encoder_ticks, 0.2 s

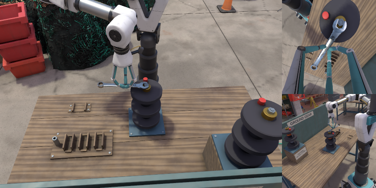R joints 108 21 -101 108 107 -82 69, 499 24 292, -7 -2 -100, 96 26 -7, 7, tips 0 -18 198, 2 4 198, -5 4 198. Torso joints 392. Base. Camera 1139 295 971, -65 -20 -73, -29 96 -1
3272,2282,895,3273,3264,1115,2830,7,0,-18,198,2,4,198,-5,4,198,392,0,0,2048

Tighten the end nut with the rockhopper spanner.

3271,2270,895,3252,3278,1097,2820,32,0,7,189,-27,-16,180,24,-14,181,392,0,0,2048
